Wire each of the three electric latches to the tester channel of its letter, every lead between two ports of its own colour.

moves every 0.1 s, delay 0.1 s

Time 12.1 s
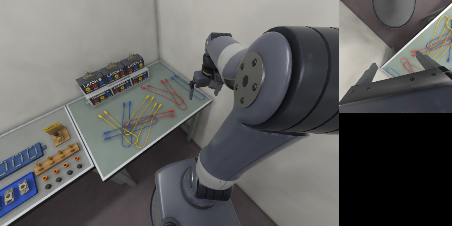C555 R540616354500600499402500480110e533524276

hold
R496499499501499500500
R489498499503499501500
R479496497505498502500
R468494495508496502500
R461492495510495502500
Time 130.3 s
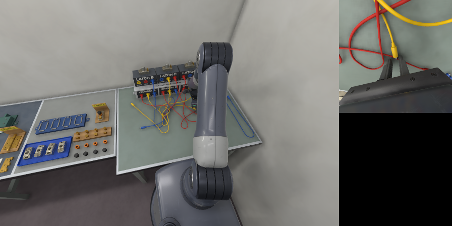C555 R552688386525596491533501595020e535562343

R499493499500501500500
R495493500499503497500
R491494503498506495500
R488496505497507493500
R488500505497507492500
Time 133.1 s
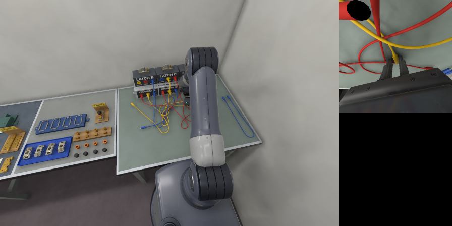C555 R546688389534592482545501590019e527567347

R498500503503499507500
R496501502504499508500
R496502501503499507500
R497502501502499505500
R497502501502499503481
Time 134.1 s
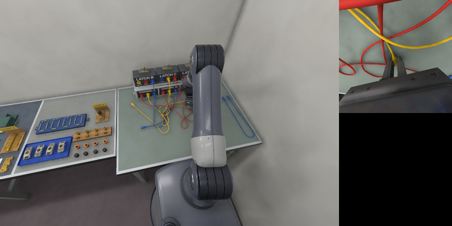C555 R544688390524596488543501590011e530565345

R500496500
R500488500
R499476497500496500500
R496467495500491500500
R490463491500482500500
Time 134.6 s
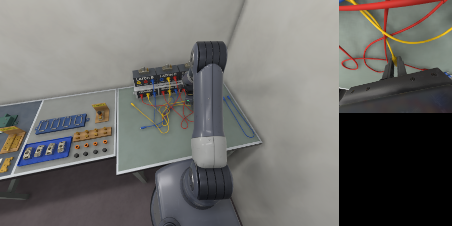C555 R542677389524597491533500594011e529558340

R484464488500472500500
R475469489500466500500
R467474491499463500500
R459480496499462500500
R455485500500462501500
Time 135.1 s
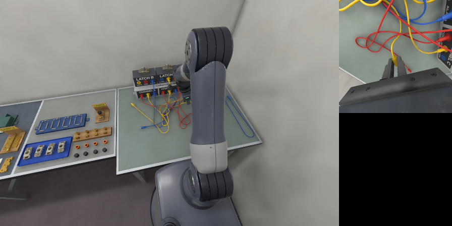C555 R525663385525597508466501594011e522544326

R452487501500461501500
R451487502500461500500
R450487503500462500500
R449488504499463501500
R447490506499465501500
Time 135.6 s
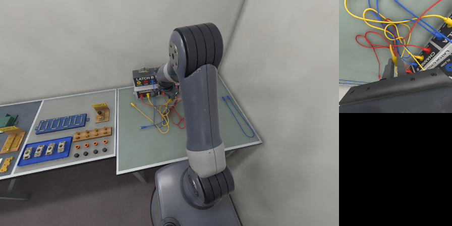C555 R500657387515597521416501554011e513541318

R446492509500469501500
R447494512500472501500
R445495514500473501500
R446496514500474500500
R449497515500476500500
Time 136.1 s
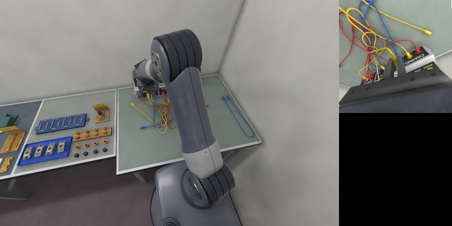C555 R467654395501597524400501498011e502546321

R458500518500481501500
R470503522500486501500
R483507526501493501500
R491509527
R496508521
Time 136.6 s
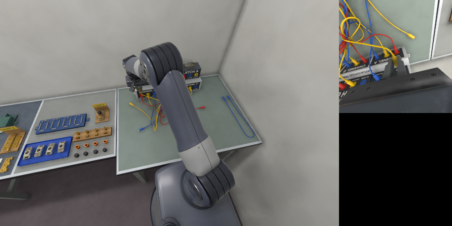C555 R455658409496597524402501480011e495558330

R498504513
R499501505
hold
hold
R501499499
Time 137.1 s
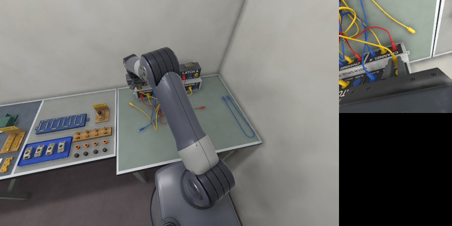C555 R454659411496597525402501481011e494561332

hold
hold
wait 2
R502498500
hold
hold
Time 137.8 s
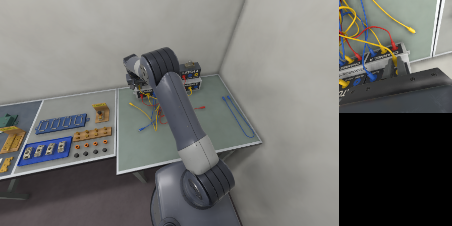C555 R454658411496597525402501481011e494561332

hold
hold
hold
R500499502
R499498506500499501500
R498498510
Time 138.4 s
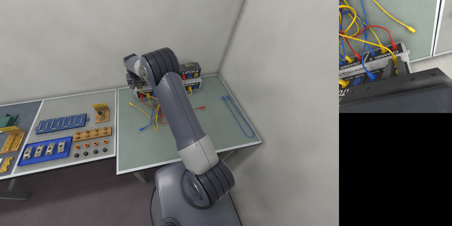C555 R454658414495597524402500480011e494562333

R497497512
R497498512
R499499510
R499499509
R498499510
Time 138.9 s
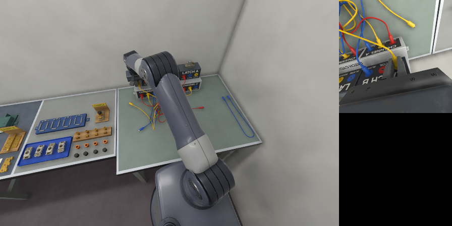C555 R453658418495597524402500480011e493567337

R498499510
R498499510
hold
hold
R499499504
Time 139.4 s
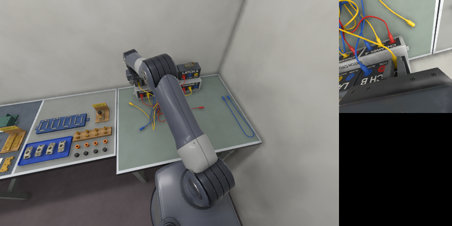C555 R453658420496597522402500480011e493569338

R500500500503500501513
R501499499
hold
R501499499
R501498498
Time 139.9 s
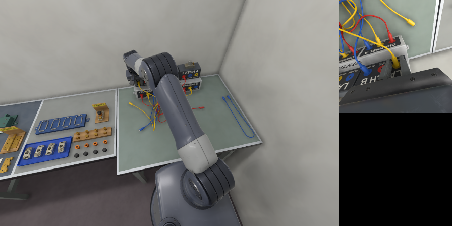C555 R453658419495597524402500480024e493567336

R503493493
R507488486500502500500
R515485475500506500500
R525484466500511500500
R538489464500517500500
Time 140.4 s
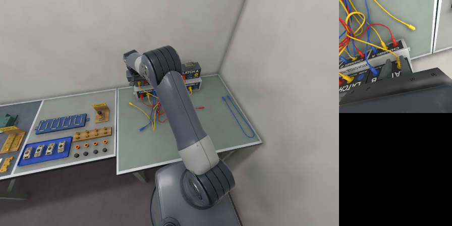C555 R459652409497597525401500489024e497555329

R547497468500522500500
R554503477500524500500
R557504485500523500500
R561505489500524500500
R562506491500524500500
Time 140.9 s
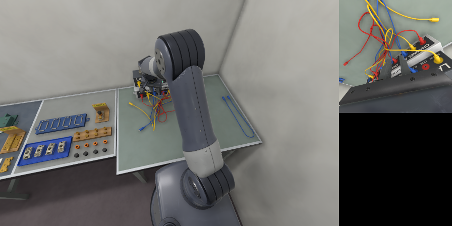C555 R487653397508597525405500532024e509544321

R562507492499524499500
R560506492499523499500
R561506492500523499500
R561507492500524500500
R558511493500524500500
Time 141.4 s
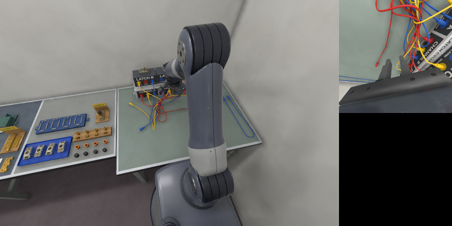C555 R521657392518597518429500571024e522541322

R556516494500524499500
R553524496500523499500
R551530499500523500500
R547533500500523500500
R542532500500521499500
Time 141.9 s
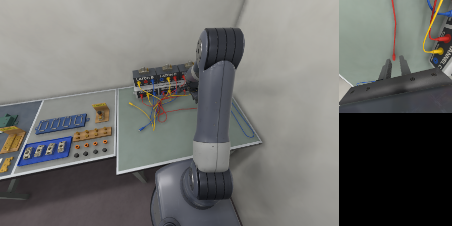C555 R552673390524597507471501596024e533549332

R531524500500516499500
R520515500500510500500
R509506499501505500500
R502501499
hold
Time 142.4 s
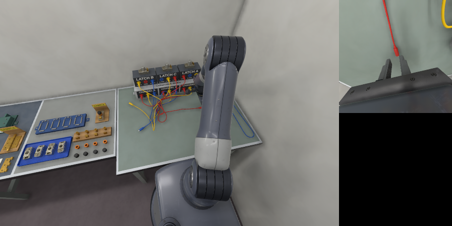C555 R559679390525597504485500599024e538554337

hold
hold
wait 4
R499504502499501500500
R498509504499502499500
R498514504500502499500
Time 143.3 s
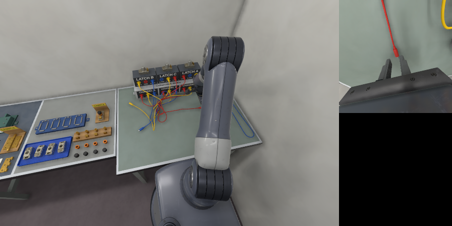C555 R558681391526597502486501599024e538557339

R499517502
R500515500
R500512499
R500507499
R500503499
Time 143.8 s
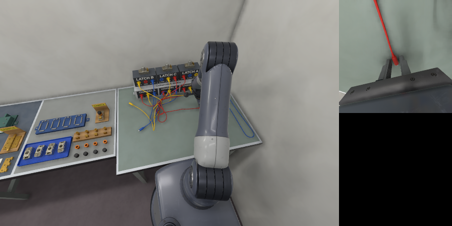C555 R558688392526596502486501599024e538562343

hold
R500501499500501500476
hold
hold
hold
hold
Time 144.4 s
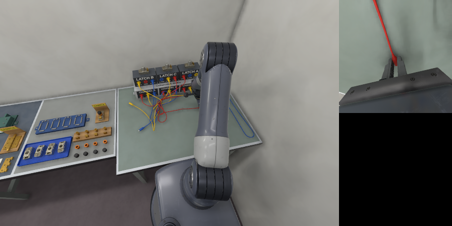C555 R558688392526596503487501599011e538562343

hold
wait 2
R500494498
R500486498499499500500
R496475499500496501500
R490467499500492501500
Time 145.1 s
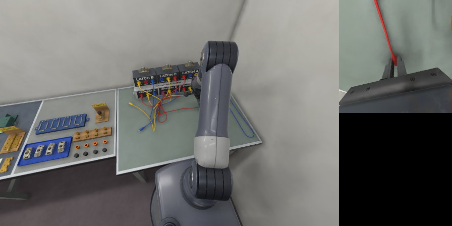C555 R557683392526597503485501599011e537558340

R478463498500484500500
R467463497500475500500
R458467497500471501500
R452472498500469501500
R448478500500469500500
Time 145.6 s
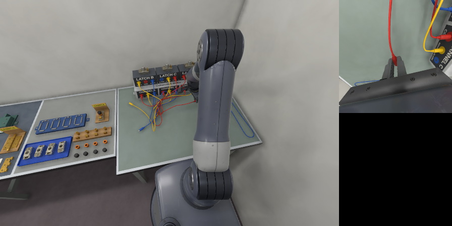C555 R541666391522597513447501585011e528544327

R447482500499471500500
R445484501499471501500
R444485501500471501500
R445486502500472501500
R445487503500473501500
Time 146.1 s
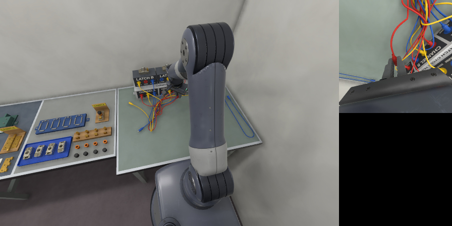C555 R511656392512597522410501543011e518541320

R444491506500474500500
R445495509500476500500
R446497511500477501500
R447498514501478501500
R455501517501482501500
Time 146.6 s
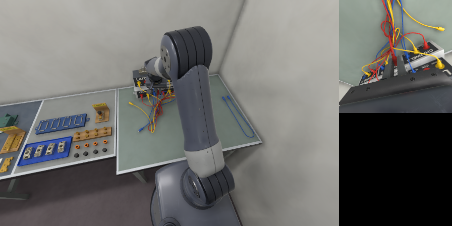C555 R480653398500597525400501497011e506546322

R465505520500487501500
R478508524500492501500
R489510525
R496508520
R498505513
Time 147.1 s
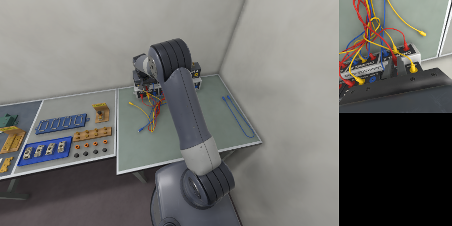C555 R466658411495597524402500480011e500557331

R500502506
hold
hold
hold
hold
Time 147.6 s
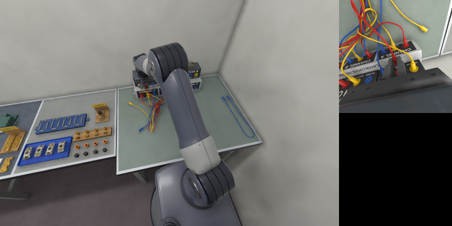C555 R465658413495597525402500480011e500558333

hold
hold
R502498499
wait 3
R500498503
R499498508
R499498512501500500500
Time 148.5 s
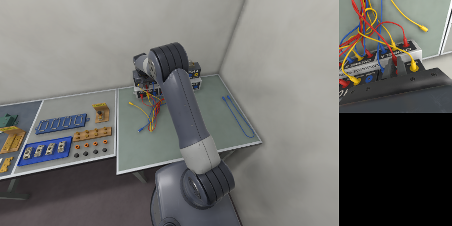C555 R465658414495597525402500480011e500559334

R499499513
R499498512
R498499510
R499499509
R499499510
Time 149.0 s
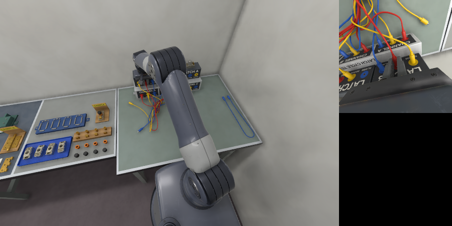C555 R464658420496597525402501480011e499564337

R499499511
R499499509
R499499509
hold
hold
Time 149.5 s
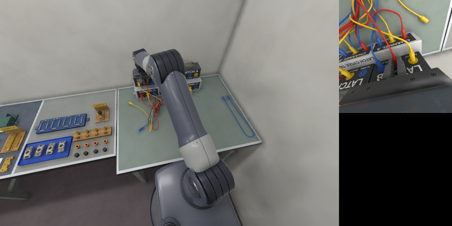C555 R464658422496597523402501480011e499566339

R500499504
R501499501503500501513
R501499500
hold
hold
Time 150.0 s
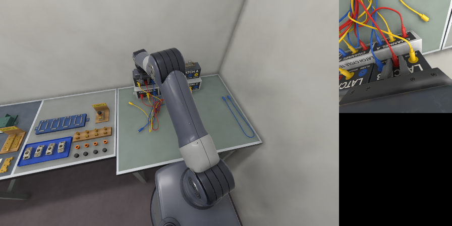C555 R464658422495597526402501480024e499564337

R501498498
R503493493
R506488486
R514485477
R523485470
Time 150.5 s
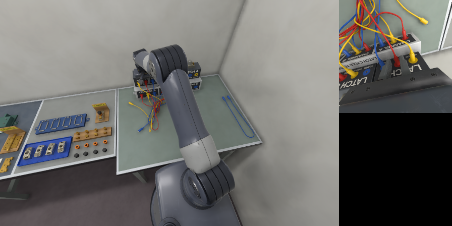C555 R467654416495596526402501480024e501557332

R535490469
R543496472
R550501482499499500500
R553503492
R555504499
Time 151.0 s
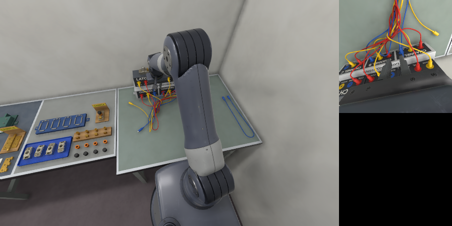C555 R490652404495597525402500479024e514545324

R557503502
R556504503
R557504503500499500500
R557504503
R556504503
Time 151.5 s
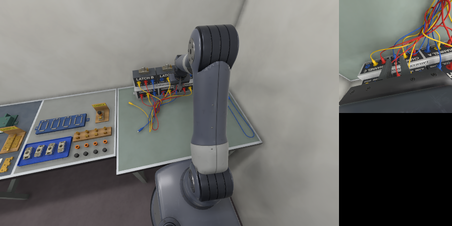C555 R524655406494597525403500478024e528543326

R557504503500500499500
R556504503
R556505503
R555507503500499500500
R554511504
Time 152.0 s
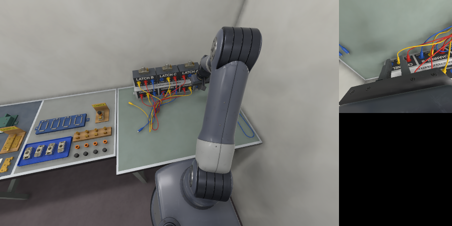C555 R552658407494597525403500477024e543547328

R553515505
R552520506
R551523506
R550523506500499499500
R550523506
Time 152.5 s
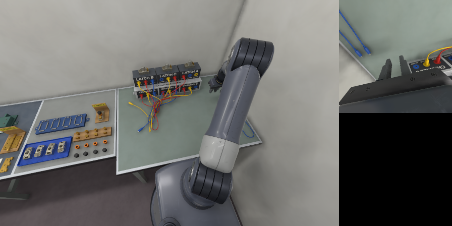C555 R583670410494597524403500476024e558558335

R548522506
R543520506
R533516504
R521510502
R510503500
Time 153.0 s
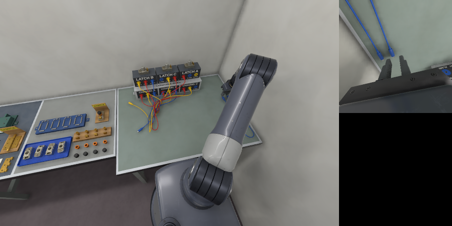C555 R601679413494597524403500476024e570571339

hold
hold
hold
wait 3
R498499499
hold
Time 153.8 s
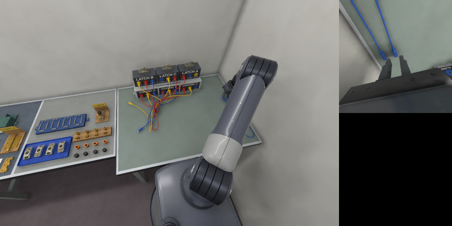C555 R601679413494597525403500476024e571572339

hold
hold
R500507500500499500500
R499515499
R499519499500499501500
